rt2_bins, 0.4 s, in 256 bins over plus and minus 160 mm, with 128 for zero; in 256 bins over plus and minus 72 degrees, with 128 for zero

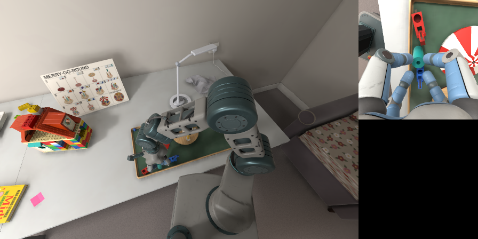R 220 310 847, 0 0 -100, 96 -27 0, 34, tips 0 -26 158, 26 0 158, 0 26 157, -26 0 158. Base. Head 8 55. Camera 11 173 1526, 57 8 -82, 14 -99 0

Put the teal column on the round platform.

0 128 128 119 128 128 128 202 128 128 128 128 128 128 128 128 128 128 128 128 128 128 128 128 128
